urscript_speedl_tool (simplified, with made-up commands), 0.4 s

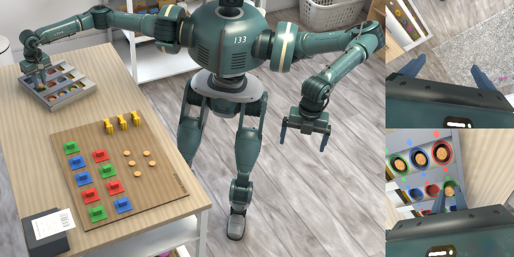R -597 1182 1551, 0 100 1, -71 1 -70, 23. L 358 1006 1041, 0 100 0, 97 0 -26, 110. Base. Camera 2092, 1 67 74, 100 -2 0

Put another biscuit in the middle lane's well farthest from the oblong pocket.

right: speedl(in_tool([0.000, 0.002, 0.030, -0.02, 0.02, 0.00]), a=5)
right: rq_move(209)
left: speedl(in_tool([0.000, 0.000, 0.000, 0.00, 0.00, 0.00]), a=5)
left: rq_move(0)
set_base([0.000, 0.000, 0.000])
